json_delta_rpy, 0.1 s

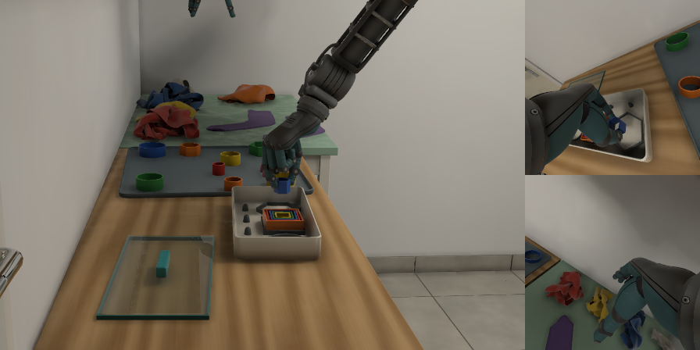R 432 -299 349, 1 1 -100, 100 0 1, 96, tips 15 -12 123, 21 106 124, 4 106 125, -13 107 122. L 326 528 71, -1 -1 -100, -89 -46 2, 14, tips 15 -25 124, 15 -62 125, 7 -45 63, -10 -43 56. Base. Camera 508 1805 447, -11 -96 -27, -99 11 2

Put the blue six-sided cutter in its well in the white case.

{"left": {"position": {"x": 2.0, "y": 0.7, "z": -5.1}, "rotation": {"roll": 0.0, "pitch": 0.0, "yaw": -0.5}, "grip": 0.00}}
